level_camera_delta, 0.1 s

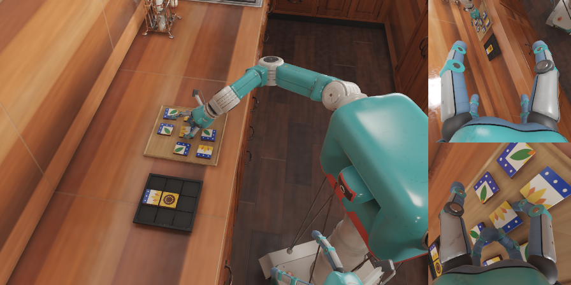R -98 1039 923, -64 76 8, 75 65 -10, 46, tips 0 -76 122, 36 0 123, 0 -17 79, -36 0 123. L 177 700 258, -34 67 66, 92 37 10, 126, tips 0 73 123, 73 0 123, 0 -73 123, -73 0 123. Base. Camera 1076, 0 77 63, 100 0 0

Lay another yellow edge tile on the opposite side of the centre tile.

R499505501500499500501t500499500i500500501m500500500r500500500 B500500500
